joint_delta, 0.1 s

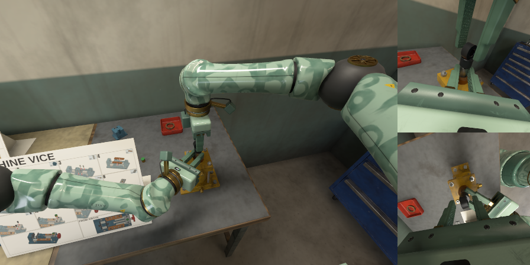R joints 98 25 -98 91 125 -101 9, 484 -96 232, -1 0 -100, -100 3 1, 40. L joints 78 17 -118 104 -17 -61 -48, 476 -91 179, 70 -69 -18, -70 -71 0, 19. Torso joints 399. Base. Head -13 44. Camera 127 -18 620, 71 -16 -69, -22 -98 0

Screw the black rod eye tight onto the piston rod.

R492500509502492493452468 L499500501499495499502488 B500500500
